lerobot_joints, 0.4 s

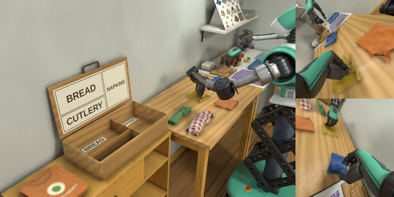R joints 90 84 -93 113 99 -46 -22, 460 -289 944, 2 1 -100, 70 71 2, 31, tips 15 24 124, 21 69 126, 4 70 125, -12 70 121, -27 72 109. L joints 61 32 -63 74 95 -72 -68, 516 81 836, 0 -1 -100, 13 99 -1, 0, tips 12 -38 125, 20 -49 125, 4 -46 125, -13 -47 122, -28 -49 109. Torso joints 271. Base. Camera -218 1688 1712, 53 -71 -46, -80 -59 0
{"right_j1.pos": 90.2, "right_j2.pos": 84.2, "right_j3.pos": -93.4, "right_j4.pos": 113.3, "right_j5.pos": 99.3, "right_j6.pos": -46.2, "right_j7.pos": -22.5, "right_grip.pos": 32, "right_thumb_x.pos": 14.8, "right_thumb_y.pos": 23.8, "right_thumb_z.pos": 124.2, "right_index_x.pos": 20.8, "right_index_y.pos": 69.4, "right_index_z.pos": 125.8, "right_middle_x.pos": 3.7, "right_middle_y.pos": 69.5, "right_middle_z.pos": 125.5, "right_ring_x.pos": -12.3, "right_ring_y.pos": 69.9, "right_ring_z.pos": 121.5, "right_little_x.pos": -27.2, "right_little_y.pos": 71.6, "right_little_z.pos": 109.2, "left_j1.pos": 61.3, "left_j2.pos": 31.9, "left_j3.pos": -63.3, "left_j4.pos": 73.6, "left_j5.pos": 95.1, "left_j6.pos": -71.8, "left_j7.pos": -68.4, "left_grip.pos": 0, "left_thumb_x.pos": 12.5, "left_thumb_y.pos": -37.9, "left_thumb_z.pos": 125.3, "left_index_x.pos": 19.7, "left_index_y.pos": -49.4, "left_index_z.pos": 125.1, "left_middle_x.pos": 4.4, "left_middle_y.pos": -45.6, "left_middle_z.pos": 124.6, "left_ring_x.pos": -12.8, "left_ring_y.pos": -47.1, "left_ring_z.pos": 122.0, "left_little_x.pos": -28.0, "left_little_y.pos": -49.1, "left_little_z.pos": 109.4, "t1.pos": 271.2, "forward.pos": 0.0, "left.pos": 0.0, "turn_left.pos": 0.0}

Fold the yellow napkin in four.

{"right_j1.pos": 90.2, "right_j2.pos": 84.2, "right_j3.pos": -93.4, "right_j4.pos": 113.3, "right_j5.pos": 99.3, "right_j6.pos": -46.2, "right_j7.pos": -22.5, "right_grip.pos": 32, "right_thumb_x.pos": 14.7, "right_thumb_y.pos": 23.6, "right_thumb_z.pos": 124.2, "right_index_x.pos": 20.8, "right_index_y.pos": 69.6, "right_index_z.pos": 125.8, "right_middle_x.pos": 3.7, "right_middle_y.pos": 69.7, "right_middle_z.pos": 125.5, "right_ring_x.pos": -12.3, "right_ring_y.pos": 69.9, "right_ring_z.pos": 121.4, "right_little_x.pos": -27.1, "right_little_y.pos": 71.6, "right_little_z.pos": 109.2, "left_j1.pos": 59.3, "left_j2.pos": 33.8, "left_j3.pos": -60.5, "left_j4.pos": 73.3, "left_j5.pos": 99.2, "left_j6.pos": -72.0, "left_j7.pos": -72.2, "left_grip.pos": 0, "left_thumb_x.pos": 16.6, "left_thumb_y.pos": -59.2, "left_thumb_z.pos": 117.7, "left_index_x.pos": 19.5, "left_index_y.pos": -37.9, "left_index_z.pos": 120.5, "left_middle_x.pos": 4.9, "left_middle_y.pos": -42.3, "left_middle_z.pos": 122.7, "left_ring_x.pos": -12.8, "left_ring_y.pos": -47.5, "left_ring_z.pos": 122.0, "left_little_x.pos": -27.9, "left_little_y.pos": -49.0, "left_little_z.pos": 109.4, "t1.pos": 271.3, "forward.pos": 0.0, "left.pos": 0.1, "turn_left.pos": 0.0}
